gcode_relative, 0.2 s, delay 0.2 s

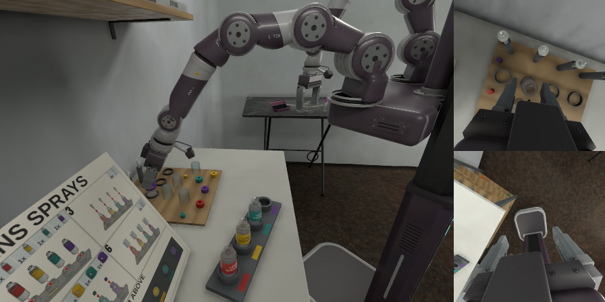R 349 -28 1019, 0 0 -100, 0 -100 0, 94. L 415 661 889, 26 34 -90, 80 -60 1, 50. Base. Camera -230 824 1284, 73 -53 -44, -60 -80 -3

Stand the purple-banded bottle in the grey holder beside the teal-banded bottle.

T2 G91 G1 X0.0 Y0.0 Z0.0 A0.0 B0.0 C0.0 S29.1
